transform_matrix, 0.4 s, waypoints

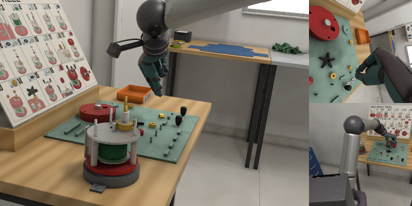R 490 -345 94, -39 -12 -91, 29 -96 0, 0, tips 15 41 124, 17 51 126, 7 44 73, -10 40 65, -21 39 59. Base. Camera 588 554 339, -10 -95 -29, -99 8 8
matrix: 0.873 0.291 -0.391 0.490 0.266 -0.957 -0.119 -0.345 -0.409 0.000 -0.913 0.094; gripper: 0.000; thumb: 0.015 0.041 0.124; index: 0.017 0.051 0.126; middle: 0.007 0.044 0.073; ring: -0.010 0.040 0.065; little: -0.021 0.039 0.059
base: 0.000 0.000 0.000

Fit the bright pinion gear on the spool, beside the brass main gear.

matrix: 0.677 0.341 -0.652 0.468 0.247 -0.940 -0.236 -0.397 -0.694 -0.001 -0.720 0.040; gripper: 0.014; thumb: 0.015 0.026 0.124; index: 0.014 0.067 0.125; middle: 0.006 0.043 0.073; ring: -0.010 0.040 0.066
